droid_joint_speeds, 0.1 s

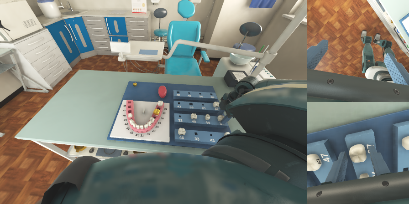R joints 75 114 -106 119 -100 61 -48, 206 -510 54, 0 -1 -100, -82 58 -1, 43. L joints 157 56 -122 97 -53 112 -142, 361 321 471, 0 0 -100, 0 -100 0, 110. Torso joints 473. Base. Head -30 48. Camera 98 -40 539, 58 -33 -74, -50 -87 0

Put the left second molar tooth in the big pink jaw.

[0.00, 0.00, -0.01, 0.00, -0.01, -0.01, 0.00, 0.61, 0.00, 0.00, 0.00, 0.00, 0.00, 0.00, 0.00, 0.00, 0.000, 0.000, 0.000, 0.00, 0.00, 0.00]
